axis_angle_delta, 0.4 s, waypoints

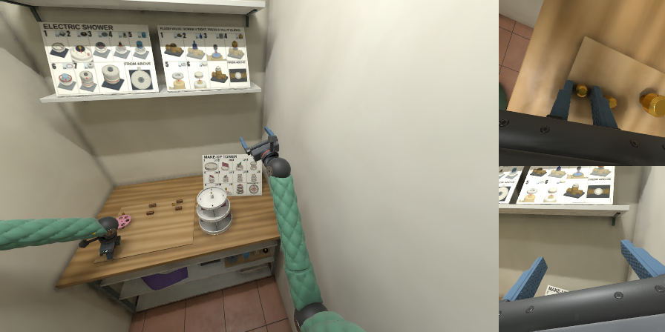R 816 47 1395, 85 48 24, 42 -87 26, 110. L 513 757 844, -14 28 -95, 89 46 0, 27. Base. Camera 150 17 1715, 80 6 -59, 8 -100 0

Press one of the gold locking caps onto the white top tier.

right position: 0.0 0.0 0.0; rotation: -0.46 0.89 -0.06 0.1
left position: 0.0 0.0 0.1; rotation: -0.95 0.31 -0.09 0.1; gripper: 0.0
base: 0.0 0.0 0.0
